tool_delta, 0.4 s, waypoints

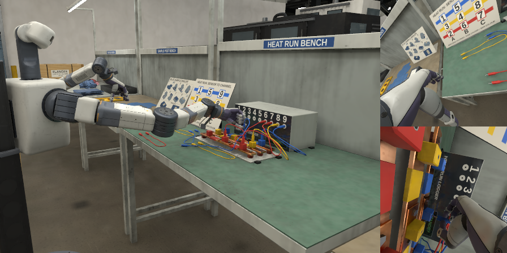R 270 344 1403, 78 47 -42, 49 -3 87, 1, tips 19 35 106, 19 57 108, 6 44 66, -10 42 59, -22 40 53. L -401 249 1669, 0 100 0, -60 0 -80, 96, tips 15 12 123, 21 -106 124, 4 -106 125, -13 -107 122, -28 -104 102. Base. Camera 1252, 0 23 97, 100 0 0

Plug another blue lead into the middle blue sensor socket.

R506500500500500500499t500504498i500497498m500500499r500500499l500501499 L500500500 B500500500
